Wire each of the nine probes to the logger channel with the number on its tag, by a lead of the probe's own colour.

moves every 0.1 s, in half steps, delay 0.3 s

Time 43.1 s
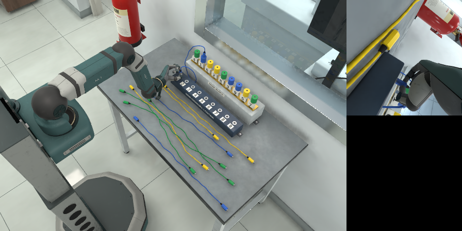C556 R512814532596514522480487597003t518533606i518558608m507544567e450722471

Rt501504498
Rt501506497i501494497m500500499
Rt502511494i502489494
Rt503517491i503483490
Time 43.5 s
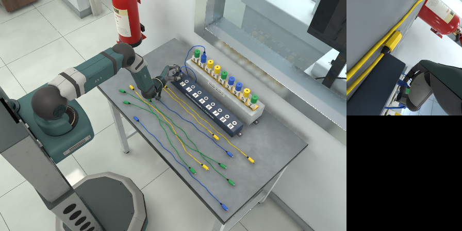C556 R512815532596514522480486597003t517534606i518558608m507544567e450723471

Rt504523486i505479485m500501499
R499504498i505479485m500501498
R499510498
R499514498m500500498
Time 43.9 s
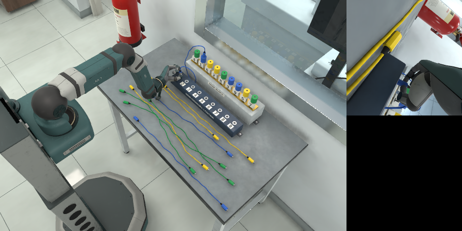C556 R512815532596514522480487597001t517535605i519557608m507544566e450723471

R501518497
R501520497
R500524496
R500526496
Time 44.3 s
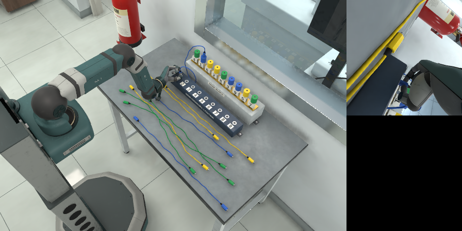C556 R512816532597514522480486597000t515536605i518557608m507545563e450724471

R498522496
hold
hold
R495508503
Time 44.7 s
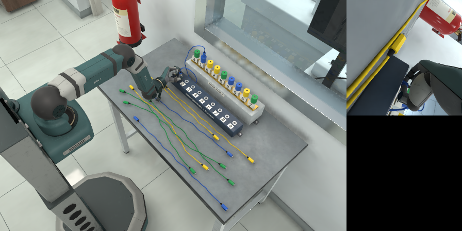C556 R512817531596517521480487597000t516537605i518558608m507545563e450725471

R495498504t504516491i504482489
R495496504t501506497i501493497
Rt499499499i500501500
Rt499497501i500503500
Rt499496500i499505499
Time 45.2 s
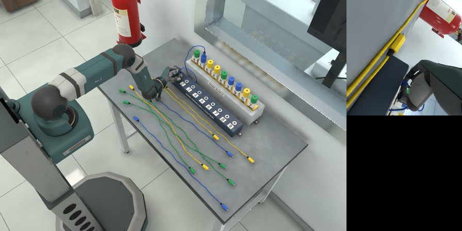C556 R512817531596516522480487597000t516536605i518558608m507545563e450724471

Rt500493501i499508499m500499505
Rt501493501i499506500m500498507
Rt502495500i500503500m500499509
R500498496t501500500
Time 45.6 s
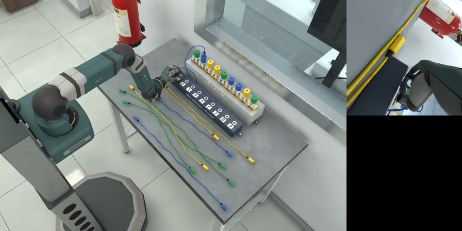C556 R511817532596515522480487597005t516532606i518561608m507545563e450724471

R480488492502498499500m500501504
R456470488502496499500t500502500
R448440485502494499500
R455418480501496502500
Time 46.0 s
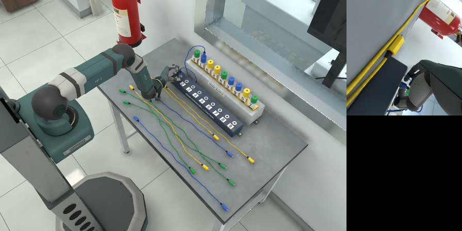C556 R511817532596515522479487597014t517526606i518566608m507543572e450724471

R479418461499502512500
R503432438497508521500
R528458424495516527500
R546484420497520530500m500500501
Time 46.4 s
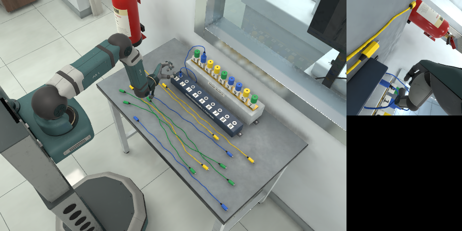C556 R501805529595515526476486596012t517528606i518566608m507544574e448711473

R555498420497522530500
R555500420497524530500
R555502420500524531500
R553502421501526530500
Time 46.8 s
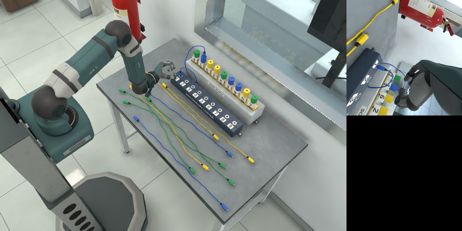C556 R505797515593533516488485598012t517528606i518566608m507544574e451693467

R552502424501526529500
R550502424501526529500
R550502424501526529500
R550502424501526529500
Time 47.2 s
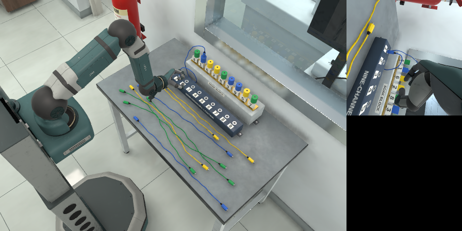C556 R515798498585553501508485599012t517528606i518566608m507544574e457685457

R552504424502528528500
R552506424503528525500
R552510424503528525500
R553512421503528525500
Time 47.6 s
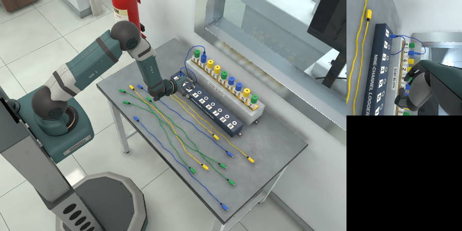C556 R525799482571569487529489595012t517528606i518566608m507544574e461679448

R554518418505530524500
R555526416504530522500
R555538416504528518500
R554550418503524512500
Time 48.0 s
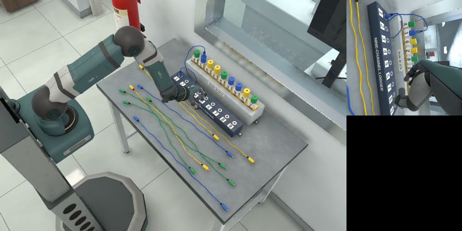C556 R535802466553581476550494587012t517528606i518566608m507544574e465677438

R545568429502520508500
R537580444502514504500
R521580465501508502500
R508568485
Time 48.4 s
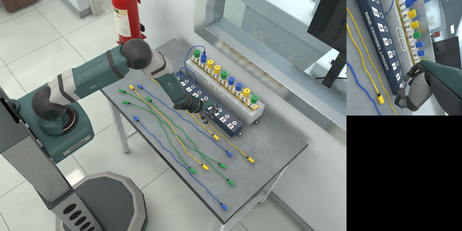C556 R545810449536588470567499575012t517528606i518566608m507544574e471684429

R503540496
hold
hold
hold
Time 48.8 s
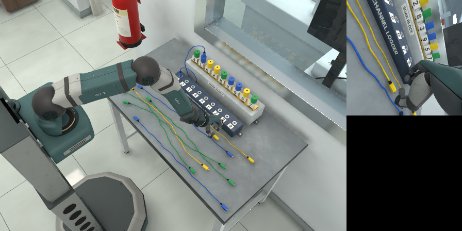C556 R551826441531589468572500570012t517528606i518566608m507544574e476699426

R498518501
R500538500
R500542500
R500530500
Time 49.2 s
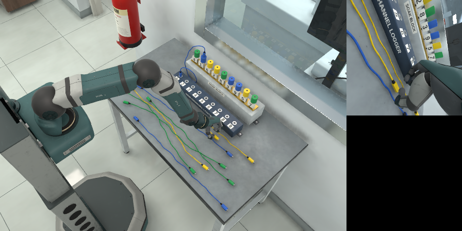C556 R551828440532589468572500570012t517528606i518566608m507544574e477701426

R498516501
hold
Ri500495500
R500504500
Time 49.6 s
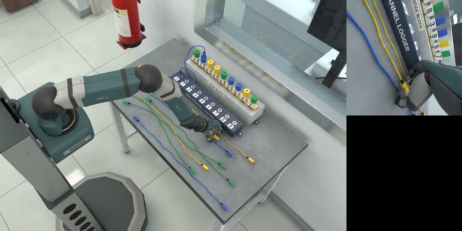C556 R551835440532589468572500570012t516528606i518566608m507544574e478707426

Ri500495500
Rt502502500i501498499
Rt503510497i502492495m500500497
Rt503518493i503485491
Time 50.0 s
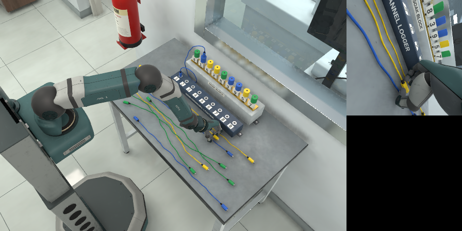C556 R550835440532589468572500570010t516529605i518562608m507544574e478707426

Rt504522490i504482489m500500497
Rt503517492i502486492m500500497
Rt503516492i502486492m500500497
Rt503515493i502486493m500500497
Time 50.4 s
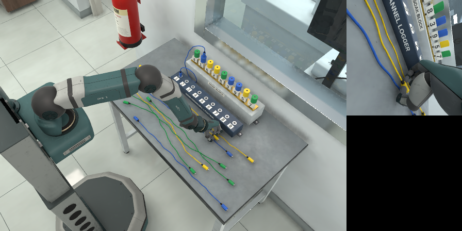C556 R550835440532589468572500570003t516533604i519559606m507544572e478708426

R502504499t503513494i501487493m500500497
Rt503511495i500489494m500500497
Rt502510496i496492496m500500497
Rt503508497i495494498m500500497
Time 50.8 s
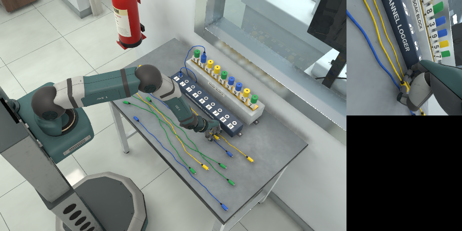C556 R551835441532589468572499570002t516534605i523558607m507544568e478707426

R501492497500500500500t502506498i498495498m500500497
R502464499t502504498i499495498m500501498
R502432508504504500500t502507497i500493497
R500410522513510498500m500501499
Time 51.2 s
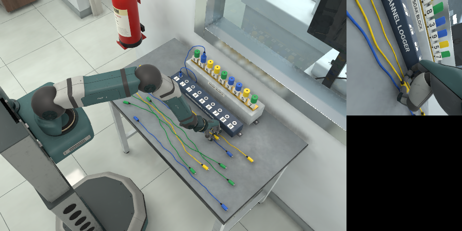C556 R550835441532589468572499570002t516534606i520559608m507544565e478707426

R499410538521514498500
R498422550529518499500
R499434556531520500500
R499440558533520499500
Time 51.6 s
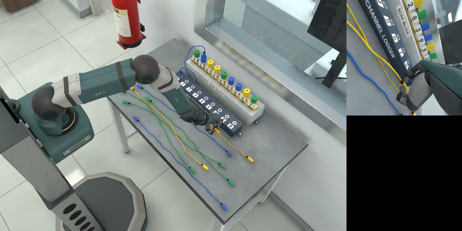C556 R550820444531591472575494566003t517534607i518558608m507545563e476696426

R499444558533520499500t501506497i501494497
R498444559534518501500
R498442559534518501500
R498444559535518503500
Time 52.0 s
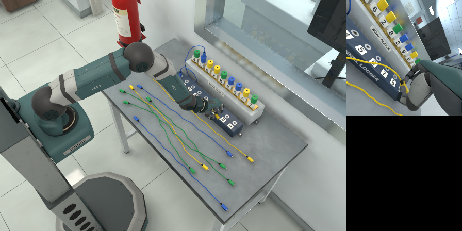C556 R550807456529595490583480552003t517534607i518558608m507545563e472686430

R498446559535518503500
R498446559535516503500
R498448559537516502500
R498450559536514505500
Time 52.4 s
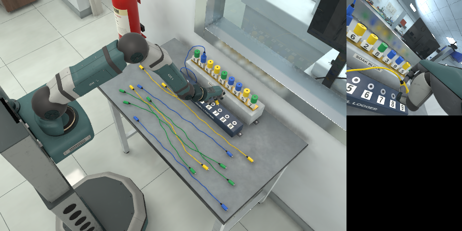C556 R550795469527596510589471534003t518534607i518558608m507545563e468679433

R497456562536514505500
R498458561536512505500
R497460562537512507500
R498462563537512508500
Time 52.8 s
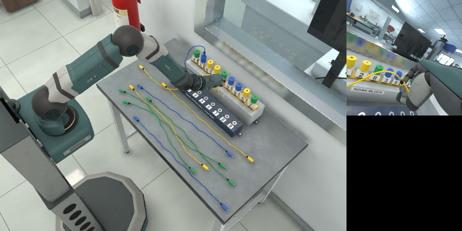C556 R549784482527591532593467516003t518534607i518558608m507545563e464674437

R498468563537510508500
R499472563537510508500
R498478563537508508500
R497484566537508508500
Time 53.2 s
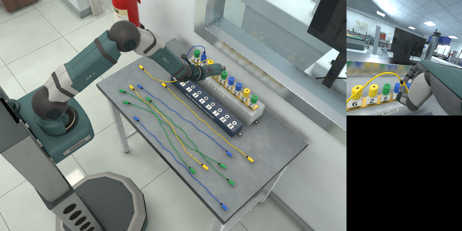C556 R549775496526581552595470499003t518534607i518558608m507545563e461673440

R497490568537508511500
R498496570537506511500
R498502570537506511500
R497510568537506513500
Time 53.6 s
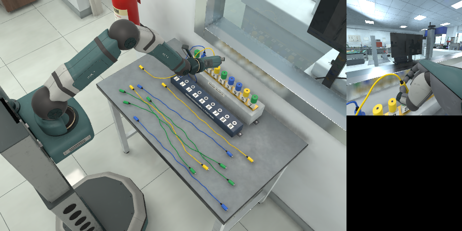C556 R548770510525566571597479486003t518534607i518558608m507545563e460675445

R498526563533504513500
R499550552528504511500
R498566537520502508500
R500568518
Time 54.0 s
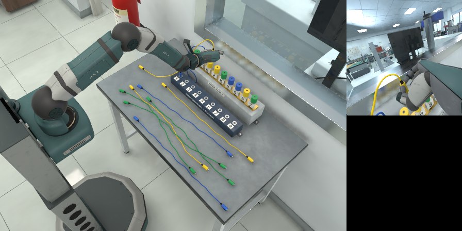C556 R548771525523548585597493478003t518534607i518558608m507545563e460683452

R500552504504500500500
R499526498502500499500
R501508497
hold
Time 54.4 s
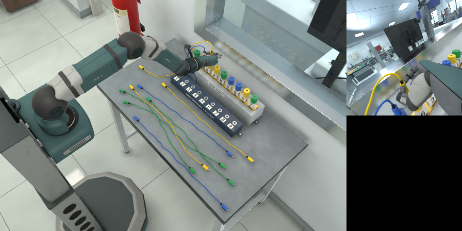C556 R548783532522539589597500476003t518534607i518558608m507545563e462698456

hold
hold
hold
hold
R499502498498498496500
